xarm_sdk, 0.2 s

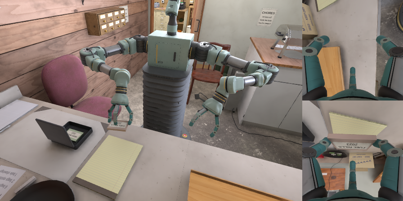R 576 -123 132, 60 13 -79, 20 93 30, 94, tips 0 -65 147, 51 33 146, -33 19 146. L 485 281 158, 44 -37 -82, -87 -41 -28, 126, tips 0 71 147, 61 -35 147, -62 -36 146. Camera 1133 247 722, -78 -26 -57, -33 94 2
right.set_servo_cartesian([575.8, -122.9, 132.0, 159.1, 32.0, 156.3])
right.set_gripper_position(560)
right.move_thumb(0.0, -65.0, 146.5)
right.move_index(51.2, 32.7, 146.4)
right.move_middle(-33.4, 19.3, 145.8)
left.set_servo_cartesian([485.2, 280.6, 158.3, -160.9, -29.9, -74.6])
left.set_gripper_position(751)
left.move_thumb(0.0, 70.8, 146.5)
left.move_index(60.7, -34.9, 146.6)
left.move_middle(-62.1, -35.5, 146.4)

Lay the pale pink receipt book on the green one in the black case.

right.set_servo_cartesian([589.2, -192.2, 134.7, 158.8, 32.4, 151.9])
right.set_gripper_position(471)
right.move_thumb(-1.0, -52.0, 147.5)
right.move_index(39.3, 14.1, 145.4)
right.move_middle(-33.7, 19.3, 145.6)
left.set_servo_cartesian([485.4, 280.6, 158.6, -160.8, -29.9, -74.6])
left.set_gripper_position(750)
left.move_thumb(0.0, 70.6, 146.5)
left.move_index(61.0, -35.0, 146.5)
left.move_middle(-62.2, -35.9, 146.4)
